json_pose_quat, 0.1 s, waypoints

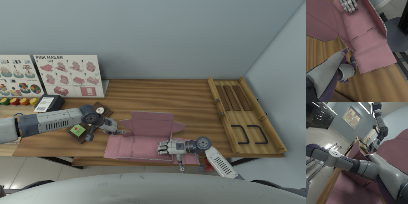R 293 -69 778, 2 48 -88, 2 88 48, 68, tips 122 1 31, 21 83 125, 3 84 125, -12 85 122, -29 92 108. L 393 261 818, -5 34 -94, -14 93 34, 0, tips 26 -83 88, 26 -145 95, 6 -33 71, -9 -29 67, -16 -31 92. Base. Head 0 54. Camera 120 1 1524, 58 0 -81, 0 -100 0
{"right": {"position": [0.293, -0.069, 0.778], "rotation": [0.009, 0.012, 0.969, 0.247], "gripper": 0.068, "thumb": [0.122, 0.001, 0.031], "index": [0.021, 0.083, 0.125], "middle": [0.003, 0.084, 0.125], "ring": [-0.012, 0.085, 0.122], "little": [-0.029, 0.092, 0.108]}, "left": {"position": [0.393, 0.261, 0.818], "rotation": [0.011, 0.075, -0.982, -0.172], "gripper": 0.000, "thumb": [0.026, -0.083, 0.088], "index": [0.026, -0.145, 0.095], "middle": [0.006, -0.033, 0.071], "ring": [-0.009, -0.029, 0.067], "little": [-0.016, -0.031, 0.092]}, "base": [0.000, 0.000, 0.000], "head": [-0.001, 0.951]}

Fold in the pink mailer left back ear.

{"right": {"position": [0.292, -0.070, 0.770], "rotation": [0.002, 0.015, 0.970, 0.242], "gripper": 0.065, "thumb": [0.122, 0.000, 0.031], "index": [0.021, 0.084, 0.125], "middle": [0.006, 0.079, 0.127], "little": [-0.029, 0.093, 0.108]}, "left": {"position": [0.346, 0.248, 0.818], "rotation": [0.030, 0.164, -0.971, -0.171], "thumb": [0.027, -0.083, 0.088], "index": [0.029, -0.142, 0.097], "middle": [0.006, -0.036, 0.067], "ring": [-0.009, -0.031, 0.064], "little": [-0.013, -0.031, 0.089]}, "head": [-0.004, 0.950]}
